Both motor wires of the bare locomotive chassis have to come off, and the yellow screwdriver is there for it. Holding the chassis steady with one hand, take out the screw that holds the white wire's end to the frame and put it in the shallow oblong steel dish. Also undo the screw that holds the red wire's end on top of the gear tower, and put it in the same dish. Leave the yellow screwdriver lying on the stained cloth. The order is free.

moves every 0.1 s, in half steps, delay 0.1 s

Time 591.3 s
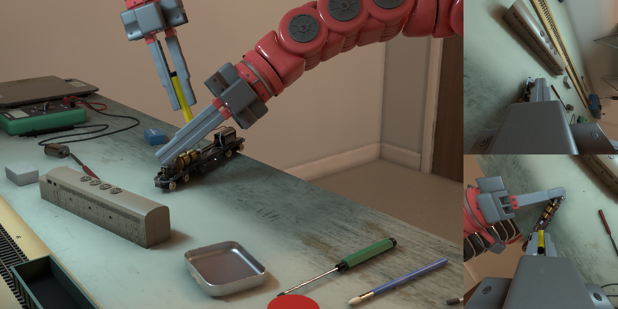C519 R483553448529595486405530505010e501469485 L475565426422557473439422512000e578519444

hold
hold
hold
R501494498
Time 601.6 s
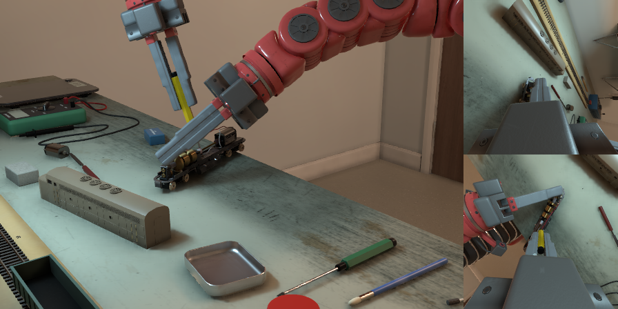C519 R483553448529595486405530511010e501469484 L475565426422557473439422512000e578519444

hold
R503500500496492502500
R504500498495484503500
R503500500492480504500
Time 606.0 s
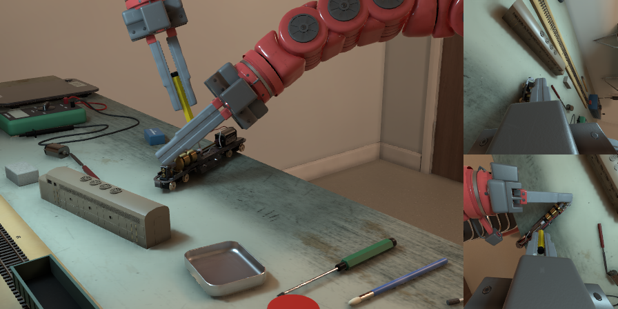C519 R483553448529595486405526483010e501469485 L475565426422557473439422512000e578519444

hold
hold
hold
R502500497498492503500
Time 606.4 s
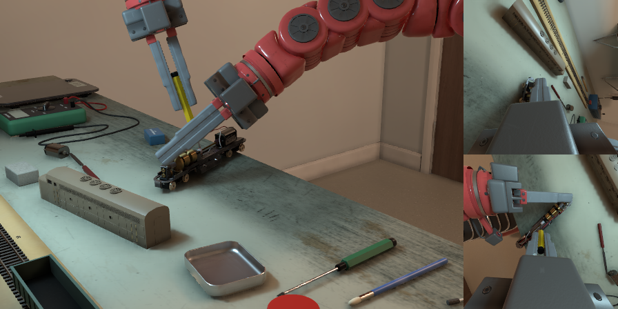C519 R483553448529595486405526483010e501469485 L475565426422557473439422512000e578519444

R502500497495484503500
R501500496495480503500
R501500498492478504500
R502500497495484503500
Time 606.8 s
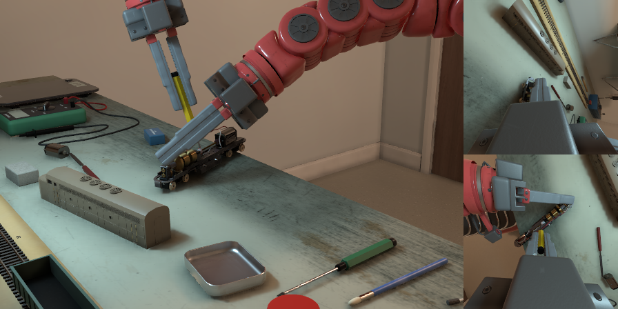C519 R483553448529595486407525475010e501469484 L475565426422557473439422512000e578519444

hold
hold
hold
hold
R501500498496492502500
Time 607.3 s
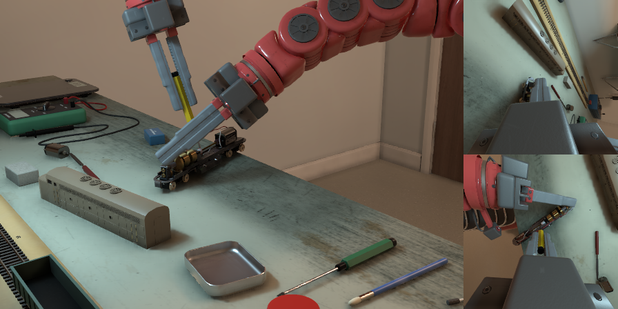C519 R483553448529595486408523469010e501469484 L475565426422557473439422512000e578519444

R502500497495486503500
R501500498492480504500
R502500497493478505500
R502500497495484503500
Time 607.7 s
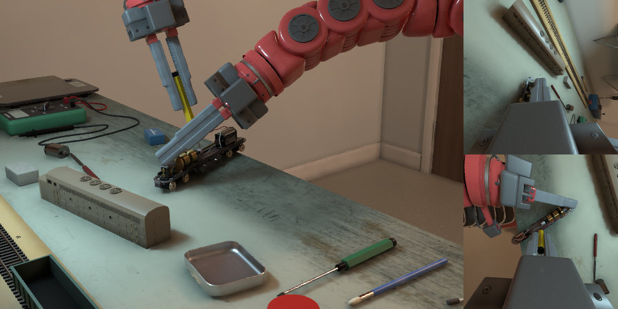C519 R483553448529595486410522463010e501469484 L475565426422557473439422512000e578519444

hold
hold
hold
hold
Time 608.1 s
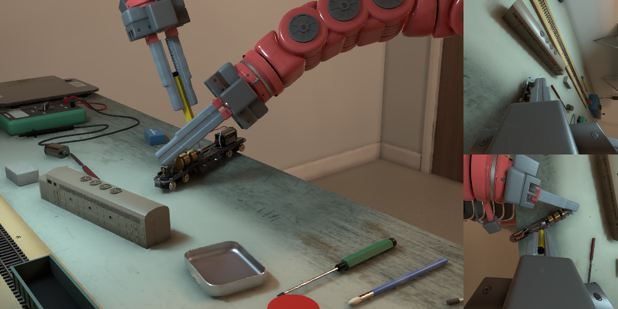C519 R483553448528595486412520457010e501469484 L475565426422557473439422512000e578519444

hold
hold
hold
hold
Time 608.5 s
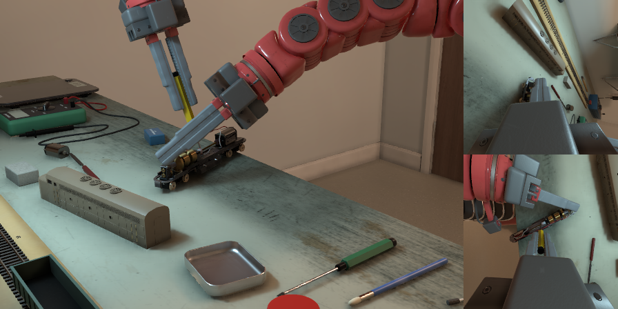C519 R483553448529595486412520457010e501469484 L475565426422557473439422512000e578519444

R500500497497492500500
R501500496495486503500
R500500497492480504500
R500500497492478504500
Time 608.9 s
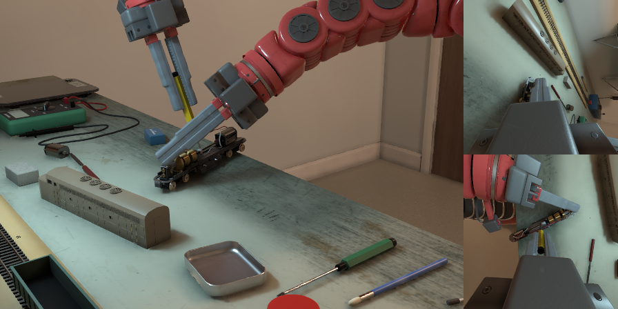C519 R483553448529595486414520453010e501469484 L475565426422557473439422512000e578519444

hold
hold
R502500497498496503500
hold
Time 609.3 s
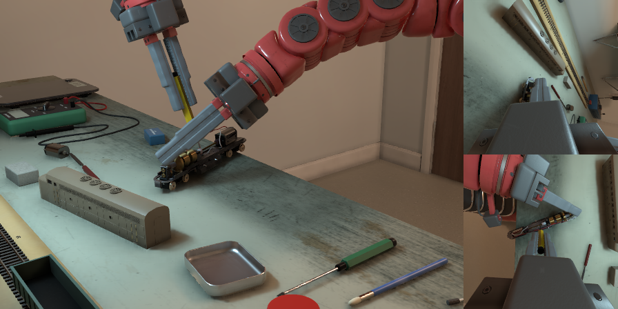C519 R483553448530595486418518445010e501470484 L475565426422557473439422512000e578519444

hold
hold
hold
R501500498496494502500
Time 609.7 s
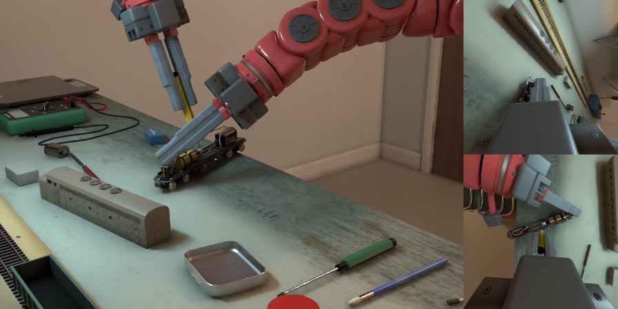C519 R483553448529595486419517444010e501469484 L475565426422557473439422512000e578519444

R501500496495486503500
R502500497493480505500
R501500496493478505500
R501500496495484503500
